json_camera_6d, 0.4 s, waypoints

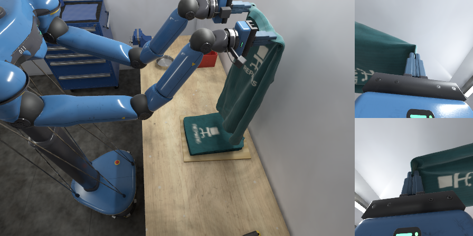R 294 -254 630, 98 -12 16, -6 59 81, 4. L 257 -415 744, 98 -11 15, 6 -59 -81, 3. Base. Camera 1991, 3 -58 -81
{"right": {"position": [0.294, -0.254, 0.630], "rotation": [0.188, 0.799, -0.571, -0.061, 0.589, 0.805], "gripper": 0.004}, "left": {"position": [0.257, -0.415, 0.744], "rotation": [-0.183, -0.802, 0.569, 0.059, -0.587, -0.808], "gripper": 0.003}, "base": [0.000, 0.000, 0.000]}

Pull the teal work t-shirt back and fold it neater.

{"right": {"position": [0.292, -0.255, 0.630], "rotation": [0.186, 0.799, -0.572, -0.059, 0.590, 0.805], "gripper": 0.000}, "left": {"position": [0.255, -0.416, 0.743], "rotation": [-0.185, -0.803, 0.567, 0.058, -0.585, -0.809], "gripper": 0.000}, "base": [0.043, -0.001, 0.003]}
